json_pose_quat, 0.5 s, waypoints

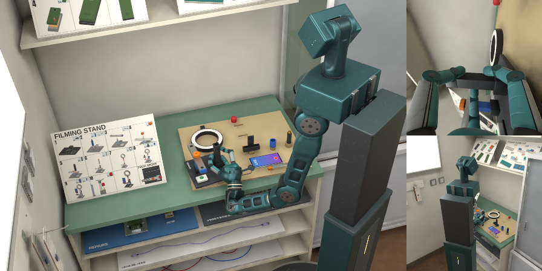R 508 -2 89, 92 -38 11, 28 43 -86, 43, tips 0 -29 152, 25 14 151, -29 16 153. Base. Camera -513 991 1375, 58 -51 -64, -71 -70 -7
{"arm": {"position": [0.508, -0.002, 0.089], "rotation": [0.561, -0.215, 0.633, -0.489], "gripper": 0.043, "thumb": [0.000, -0.029, 0.152], "index": [0.025, 0.014, 0.151], "middle": [-0.029, 0.016, 0.153]}, "base": [0.000, 0.000, 0.000]}

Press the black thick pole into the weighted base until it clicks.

{"arm": {"position": [0.500, 0.001, 0.088], "gripper": 0.048, "thumb": [0.000, -0.031, 0.153], "index": [0.028, 0.016, 0.152], "middle": [-0.028, 0.016, 0.153]}}
